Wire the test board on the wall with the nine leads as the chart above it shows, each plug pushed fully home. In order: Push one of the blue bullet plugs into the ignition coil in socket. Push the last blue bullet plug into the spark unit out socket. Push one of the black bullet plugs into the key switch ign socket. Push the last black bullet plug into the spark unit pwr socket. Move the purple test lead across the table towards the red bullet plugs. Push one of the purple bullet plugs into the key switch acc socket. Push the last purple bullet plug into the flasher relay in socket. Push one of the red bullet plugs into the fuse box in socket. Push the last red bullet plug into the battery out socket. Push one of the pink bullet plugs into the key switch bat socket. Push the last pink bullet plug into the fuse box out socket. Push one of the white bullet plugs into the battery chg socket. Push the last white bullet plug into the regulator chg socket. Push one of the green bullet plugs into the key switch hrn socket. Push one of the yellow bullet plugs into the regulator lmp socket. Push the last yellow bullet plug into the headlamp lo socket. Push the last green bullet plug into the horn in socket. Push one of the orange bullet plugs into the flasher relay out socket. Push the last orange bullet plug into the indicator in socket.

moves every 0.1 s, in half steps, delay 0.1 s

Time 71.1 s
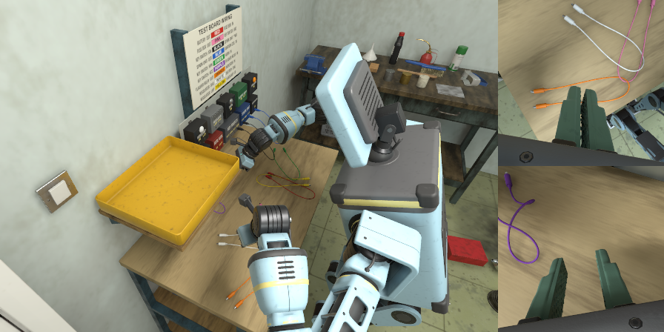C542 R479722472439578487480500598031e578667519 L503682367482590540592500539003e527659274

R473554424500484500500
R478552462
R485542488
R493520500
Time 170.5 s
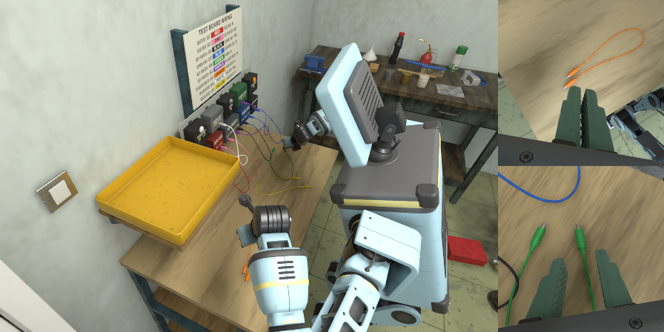C542 R551735543483579559596500528031e629667538 L503682367482590540592500539003e527659274

R493534526
R491534527502500499500
R493528523
R495524518
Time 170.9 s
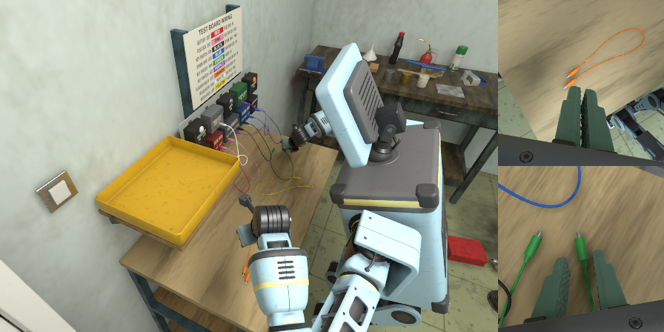C542 R550742549483579559596500528025e627669538 L503682367482590540592500539003e527659274

R497518514
R498514511500500500475
R499508506
hold
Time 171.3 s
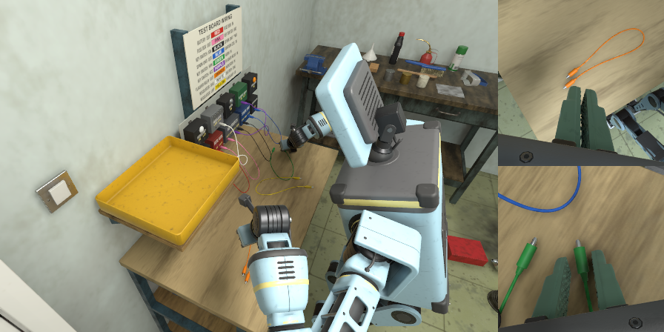C542 R549746552483579559596500528011e627670538 L503682367482590540592500539003e527659274

hold
R500498500
R500476500
R498446501e511472502
R500410500
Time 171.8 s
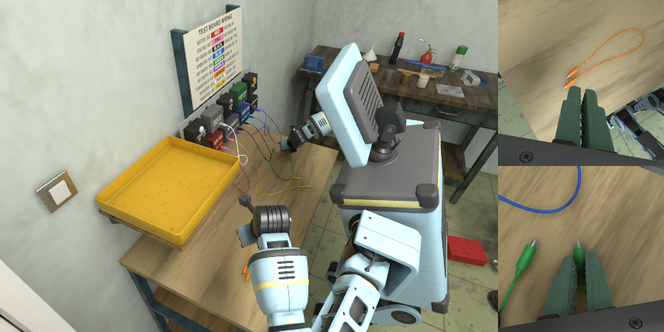C542 R549744552483579559596500528011e627670538 L503682367483590540592500539003e527659274

R500386496
R501380483500494500500
R499380468500486500500
R493390448500476500500e515464498
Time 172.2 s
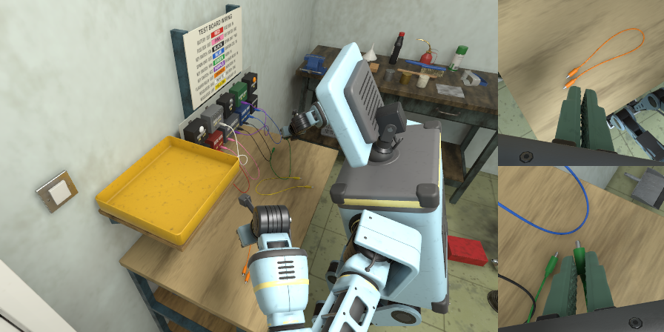C542 R549719549480578559595500531011e634661538 L503682367483590540592500539003e527659274

R478402428500464500500
R458418418500456500500
R439434415500450500500
R419438424501448502500e453470497
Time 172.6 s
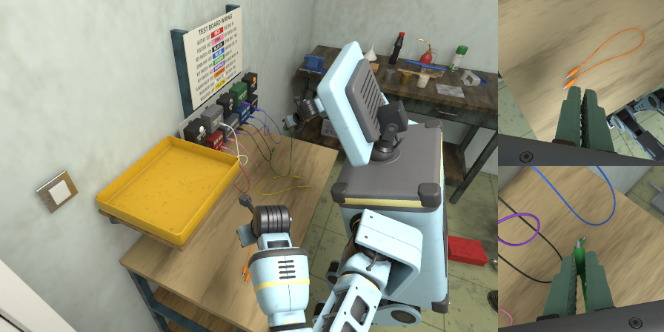C542 R545701537468578553586500552011e633656538 L503682367482590540592500539003e528658274

R403446436501450502500e442468494
R390466449500456500500e424478489
R382488459501460502500e420490486
R387526475501466502500e421506484
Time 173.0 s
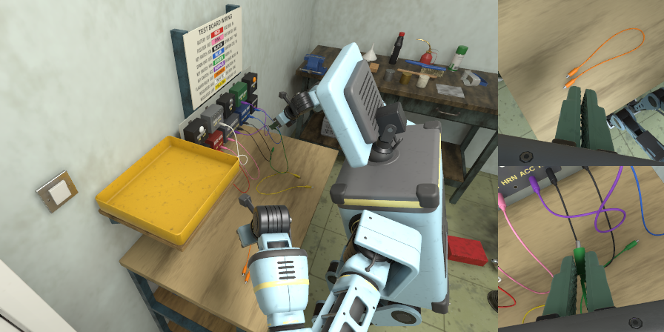C542 R521689521450578537559500581011e616650536 L503682367482590540592500539003e527659274

R394556489499474503500e428522484
R407572507499484503500e435532484
R422574519501492502500e442532483
R440562524
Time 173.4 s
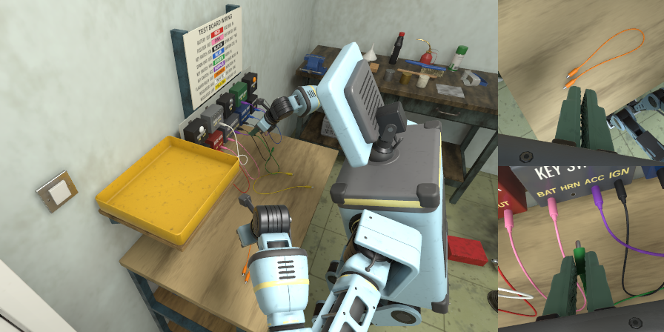C542 R500701520444578527544500590011e601655532 L503682367483590540592500539003e527659274

R455538522
R476522515
hold
hold
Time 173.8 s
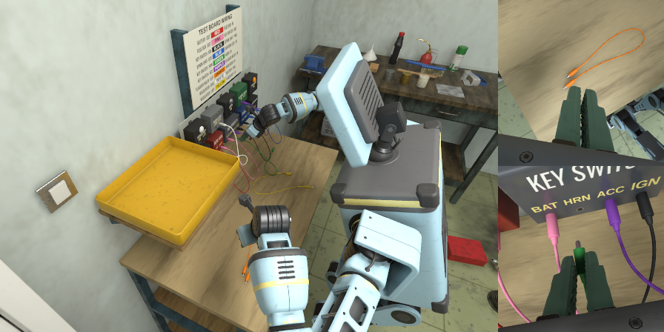C542 R492708523443578527543500590011e597658531 L503682367482590540592500539003e527659274

hold
hold
hold
hold
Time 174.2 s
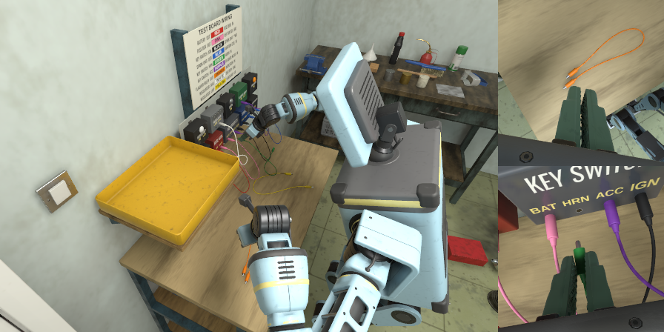C542 R492708523443578527544500590011e597658531 L503682367482590540592500539003e527659274

R501502502
hold
hold
hold
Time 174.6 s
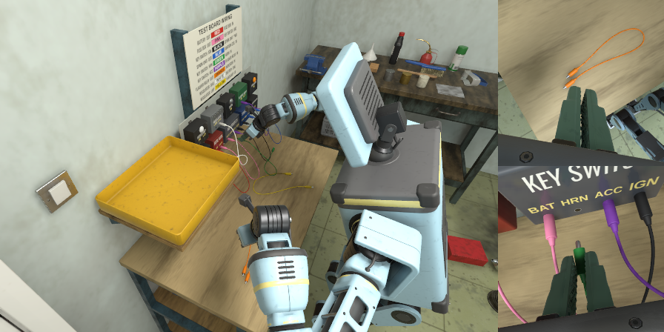C542 R492708523443578527544500590011e597658531 L503682367482590540592500539003e527659274

R489496512499500498500
R476494522
R473496522
R477500517
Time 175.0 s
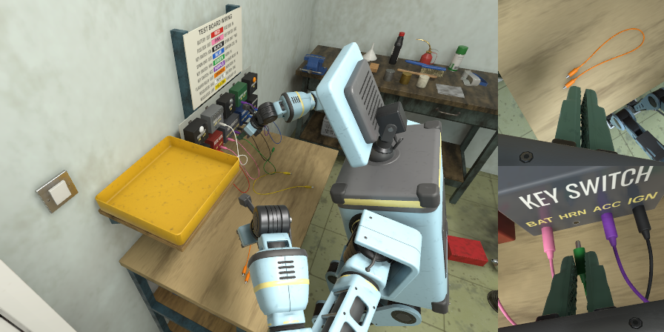C542 R488708527444578527544500590011e594658529 L503682367482590540592500539003e527659274

R481498512
R485498510
R485500507
R483500506501500502500
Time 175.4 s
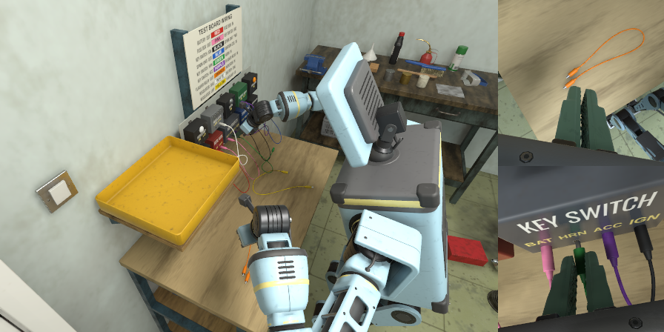C542 R485707529444578527544500590011e592658528 L503682367482590540592500539003e527659274

R482500509502500503500
R479500511503500505500
R474500514503500508500e489496493
R472500515e489498493
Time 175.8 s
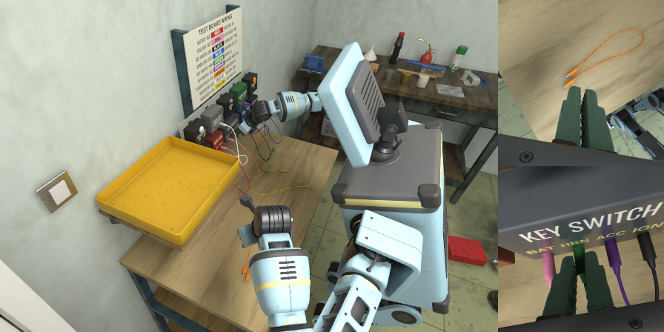C542 R483708529443578527544500590011e590658527 L503681367482590541592500539003e527658274

R475498513504500507500
R478498514504500507500
R488498507502500503500
R496498505501500502500
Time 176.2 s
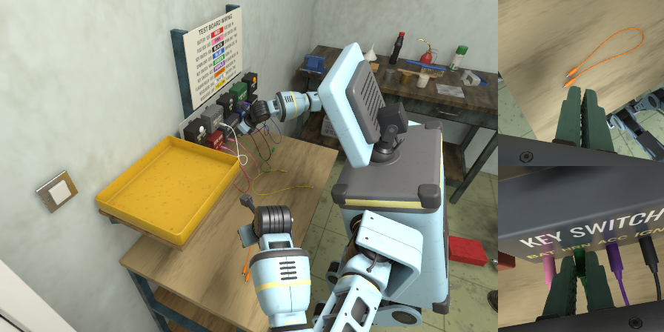C542 R482708530444578527544500590011e589658527 L503681367482590540592500539003e527659274

R499498503500500500500
R500498500
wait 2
R500500500500500500511
hold
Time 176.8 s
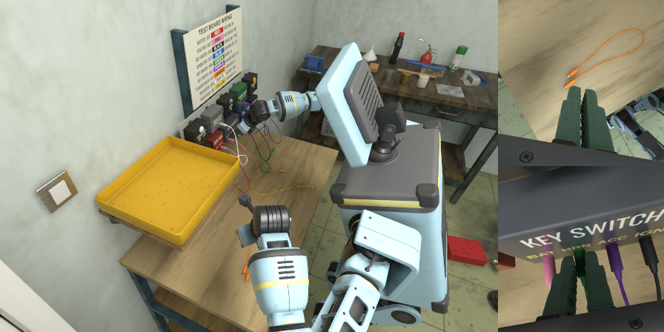C542 R482708530444578527543500590011e589658527 L503682367482590540592500539003e527659274

hold
hold
R504498500
R519484493
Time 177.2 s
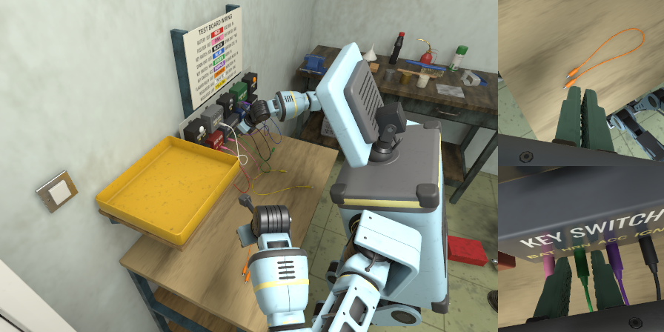C542 R482708530444578527544500590022e590658527 L503682367482590540592500539003e527659274

R536466482
R559452463498494501500
R576450445500484500509e568472528
R585466429500472500500e575480528
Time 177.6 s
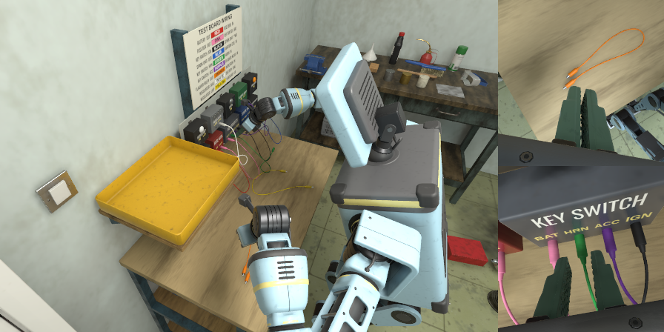C542 R490701526443578526542501591022e596655530 L503682367483590540592500539003e527659274

R585486413499460498500e573492525
R582508405499450498500e568508521
R576514402500442500500e563510517
R574522404499438498500
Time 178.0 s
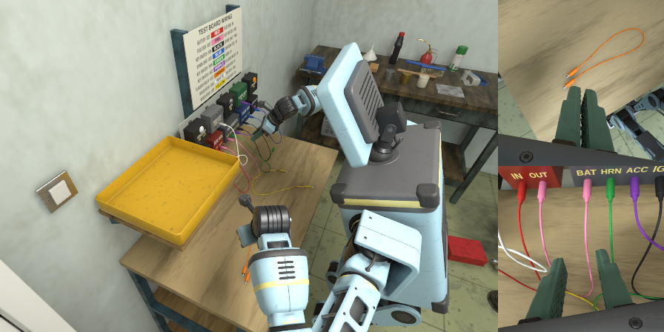C542 R509697506438578507511500599031e615654536 L503682367482590541592500539003e527659274

R574522404499436498500
R572520405500436500500
R574522408500434500500
R573522413499432498500e525508503
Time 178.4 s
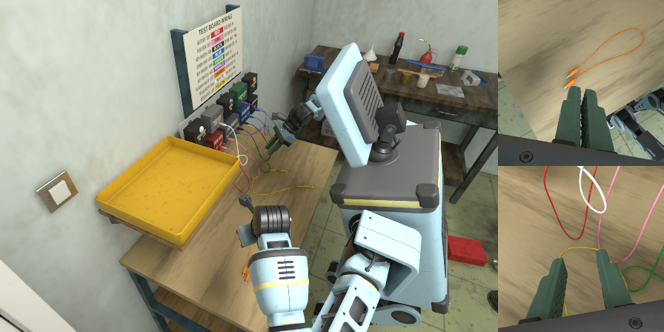C542 R523701488440578482471500596031e623657538 L503682367482590540592500539003e527659274

R575522420499430498500e520506502
R573520425500430500500
R575520431500430500500
R574522441499428498500
